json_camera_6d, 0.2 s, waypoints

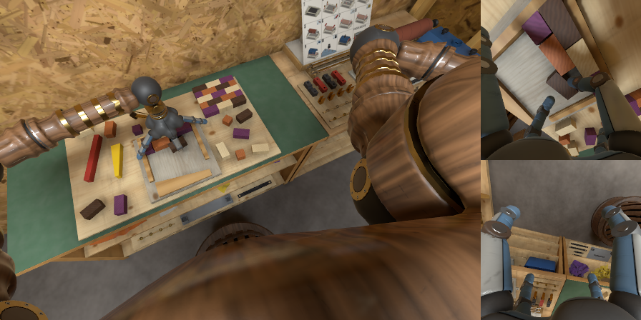R 680 32 655, 0 42 91, -100 -9 4, 195, tips 0 -110 179, 109 0 179, 0 109 179, -109 0 179. L -271 -80 864, 0 42 91, -56 -75 35, 44, tips 0 32 179, 146 0 157, 0 -32 179, -146 0 157. Base. Camera 836, 0 -42 -91
{"right": {"position": [0.680, 0.032, 0.655], "rotation": [-0.095, 0.903, -0.420, -0.995, -0.085, 0.043], "gripper": 0.195, "thumb": [0.000, -0.110, 0.179], "index": [0.109, 0.000, 0.179], "middle": [0.000, 0.109, 0.179], "ring": [-0.109, 0.000, 0.179]}, "left": {"position": [-0.271, -0.080, 0.864], "rotation": [-0.826, 0.511, -0.238, -0.563, -0.748, 0.351], "gripper": 0.044, "thumb": [0.000, 0.032, 0.179], "index": [0.146, 0.000, 0.157], "middle": [0.000, -0.032, 0.179], "ring": [-0.146, 0.000, 0.157]}, "base": [0.000, 0.000, 0.000]}

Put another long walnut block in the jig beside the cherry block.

{"right": {"position": [0.680, 0.033, 0.654], "rotation": [-0.095, 0.903, -0.419, -0.995, -0.085, 0.043], "gripper": 0.195, "thumb": [0.000, -0.110, 0.179], "index": [0.109, 0.000, 0.179], "middle": [0.000, 0.109, 0.179], "ring": [-0.109, 0.000, 0.179]}, "left": {"position": [-0.271, -0.076, 0.874], "rotation": [-0.828, 0.508, -0.238, -0.561, -0.752, 0.345], "gripper": 0.045, "thumb": [0.000, 0.032, 0.179], "index": [0.146, 0.000, 0.157], "middle": [0.000, -0.032, 0.179], "ring": [-0.147, 0.000, 0.157]}, "base": [0.000, 0.000, 0.000]}
